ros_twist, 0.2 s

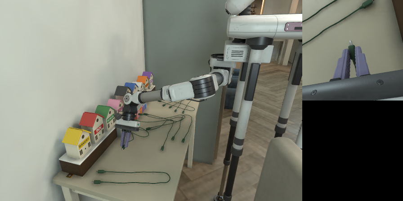R 652 415 79, 1 50 -86, 100 0 1, 12. Base. Camera 257 1086 642, 32 -86 -40, -94 -34 -3

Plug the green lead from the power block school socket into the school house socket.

twist: {linear: {x: 0.064, y: -0.100, z: 0.037}, angular: {x: 0.01, y: 0.01, z: -1.28}}
gripper: {position: 0.000}
cmd_vel: {linear: {x: 0.000, y: 0.000}, angular: {z: 0.00}}
